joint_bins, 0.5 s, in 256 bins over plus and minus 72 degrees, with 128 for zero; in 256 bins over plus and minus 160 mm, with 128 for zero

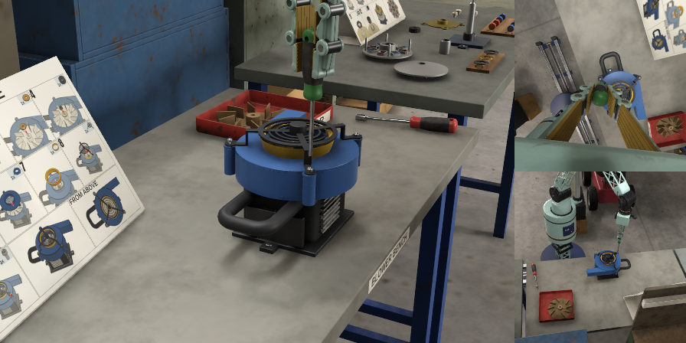R joints -6 22 106 0 52 -30, 711 67 322, 0 0 -100, 58 -81 0, 30. Torso joints 104. Base. Camera 817 1106 603, -3 -92 -40, -100 3 0

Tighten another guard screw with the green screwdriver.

128 128 128 128 128 50 0 128 128 128 128
